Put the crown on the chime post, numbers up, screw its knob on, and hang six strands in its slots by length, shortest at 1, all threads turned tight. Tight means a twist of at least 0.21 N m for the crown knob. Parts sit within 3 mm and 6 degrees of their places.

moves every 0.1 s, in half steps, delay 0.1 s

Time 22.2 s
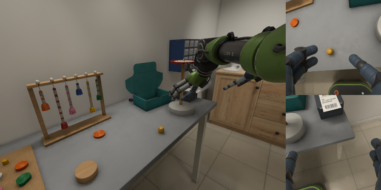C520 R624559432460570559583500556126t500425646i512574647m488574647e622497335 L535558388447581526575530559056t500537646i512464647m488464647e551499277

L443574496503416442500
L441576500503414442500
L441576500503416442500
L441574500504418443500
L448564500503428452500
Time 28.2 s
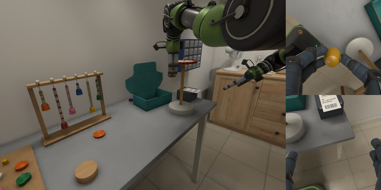C520 R624559432460570559583500556126t500425646i512574647m488574647e622497335 L532530406500600500510500600021t500519645i512482647m488481647e545492305

L555392567500508500500
L565420581499508498500
L577452595499508498500
L583480603500506500500
L584500605500506500500
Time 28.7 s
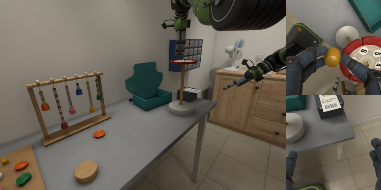C520 R624559432460570559583500556126t500425646i512574647m488574647e622497335 L544509422500600500516500599021t500519645i512482647m488481647e547483323

L575510592
L559510569502504499500
L538508544503504500500
hold
hold
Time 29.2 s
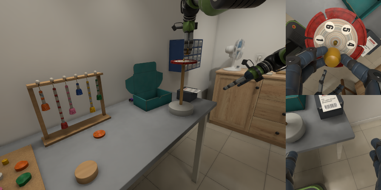C520 R624559432460571559583500556126t500425646i512574647m488574647e622497335 L559510440500600499519501598021t500519645i512482647m488481647e553471338

hold
Lt500491497i500509496m500508497
hold
hold
L500498497
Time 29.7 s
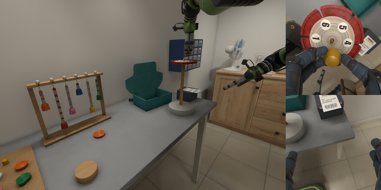C520 R624559432460570559583500556126t500425646i512574647m488574647e622497335 L560511441500600500520500598020t500519645i512482646m488482646e553470339

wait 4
L499496496
hold
hold
hold
L487504495500496500500
L475510496500494500500
